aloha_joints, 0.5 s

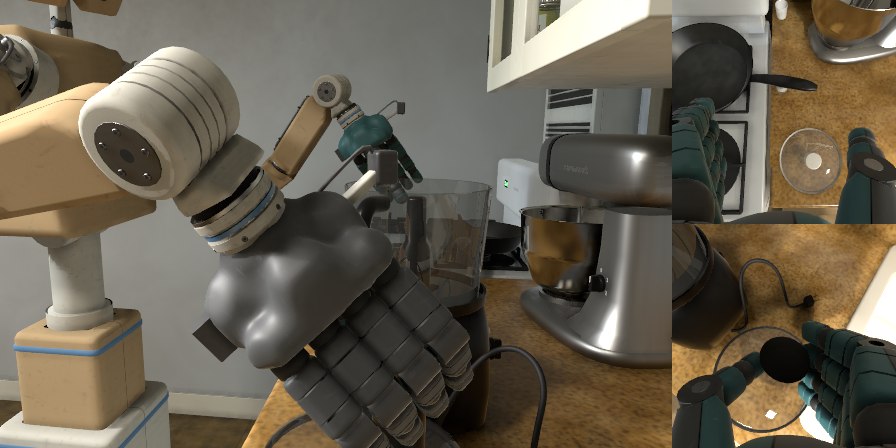R joints 39 56 49 -104 78 -145, 671 -570 141, 52 33 -79, 54 -84 0, 41, tips 0 -35 180, 43 31 184, 14 31 184, -14 31 184, -43 31 183. L joints 40 16 106 13 -108 105, 658 229 212, 58 0 -82, 0 -100 0, 156, tips 0 97 180, 43 -93 183, 14 -93 183, -14 -93 183, -43 -93 183. Torso joints 603. Camera 684 -971 346, -14 97 -18, 99 14 0
[0.696, 0.271, 1.846, 0.226, -1.883, 1.827, 1.00, 0.000, 0.097, 0.180, 0.043, -0.093, 0.183, 0.014, -0.093, 0.183, -0.014, -0.093, 0.183, -0.043, -0.093, 0.183, 0.681, 0.978, 0.850, -1.809, 1.363, -2.536, 0.26, 0.000, -0.035, 0.180, 0.043, 0.031, 0.184, 0.014, 0.031, 0.184, -0.014, 0.031, 0.184, -0.043, 0.031, 0.183, 0.603]

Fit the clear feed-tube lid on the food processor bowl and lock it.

[0.695, 0.273, 1.845, 0.230, -1.882, 1.829, 1.00, 0.000, 0.097, 0.180, 0.043, -0.093, 0.183, 0.014, -0.093, 0.183, -0.014, -0.093, 0.183, -0.043, -0.093, 0.183, 0.926, 1.084, 0.700, -1.856, 1.559, -2.547, 0.16, 0.000, -0.010, 0.171, 0.043, 0.019, 0.181, 0.014, 0.019, 0.181, -0.014, 0.019, 0.181, -0.043, 0.019, 0.181, 0.604]
